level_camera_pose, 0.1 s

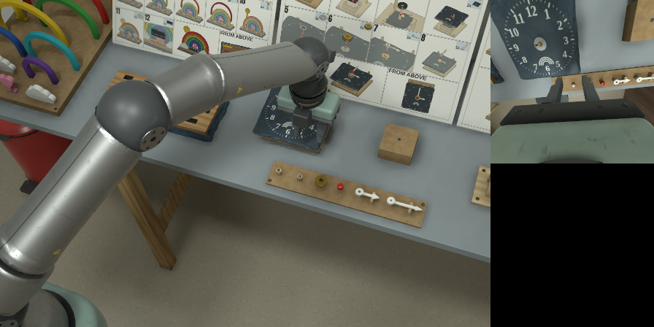R 31 1046 735, 1 100 0, 92 0 -40, 37. Camera 1150, -8 84 54, 100 9 0
R508762434501600500592500460037

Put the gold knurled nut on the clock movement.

R509762428500600500597500475037
